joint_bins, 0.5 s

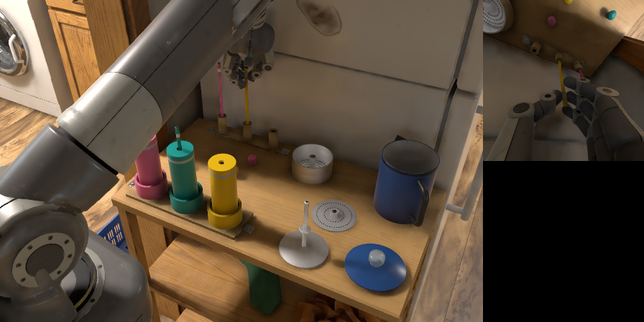R joints 11 60 46 67 -50 58 -106, 797 229 212, 22 27 -94, -52 85 12, 3, tips 0 -13 176, 30 8 178, 0 13 179, -30 9 178. Torso joints 852. Base. Camera -95 -447 823, 61 48 -62, 60 -80 -3

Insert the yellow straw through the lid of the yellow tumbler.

140 102 139 142 130 144 131 0 128 128 128 128 128 128 128 128 128 128 128 128 127 128 128 128
